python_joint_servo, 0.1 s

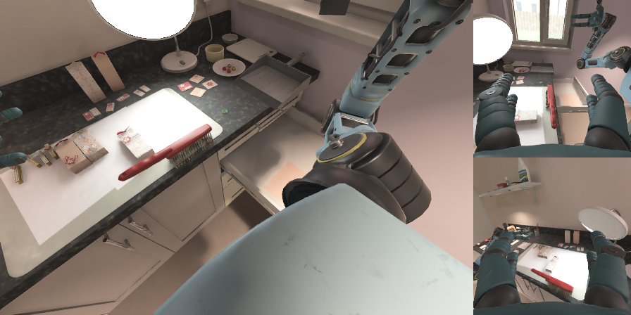R joints 29 54 54 143 -80 89 -61, 322 -281 1338, 87 49 -7, 48 -87 -13, 112, tips 19 -66 131, 19 66 131, -19 66 131, -19 -66 131. L joints 44 25 -13 95 -65 82 -134, 483 66 1185, -9 -99 -7, -99 8 6, 112, tips 19 66 131, 19 -66 131, -19 -66 131, -19 66 131. Torso joints 689. Camera 105 -51 1378, 41 -40 -82, -69 -72 0
right.servo_j([0.512, 0.939, 0.949, 2.492, -1.395, 1.562, -1.071])
right.gripper.move(0.112)
right.move_thumb(0.019, -0.066, 0.131)
right.move_index(0.019, 0.066, 0.131)
right.move_middle(-0.019, 0.066, 0.131)
right.move_ring(-0.019, -0.066, 0.131)
left.servo_j([0.772, 0.441, -0.229, 1.657, -1.130, 1.438, -2.331])
left.gripper.move(0.112)
left.move_thumb(0.019, 0.066, 0.131)
left.move_index(0.019, -0.066, 0.131)
left.move_middle(-0.019, -0.066, 0.131)
left.move_ring(-0.019, 0.066, 0.131)
torso.move(0.689)

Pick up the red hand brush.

right.servo_j([0.511, 0.941, 0.952, 2.491, -1.393, 1.564, -1.070])
left.servo_j([0.773, 0.441, -0.228, 1.660, -1.130, 1.437, -2.327])
torso.move(0.664)
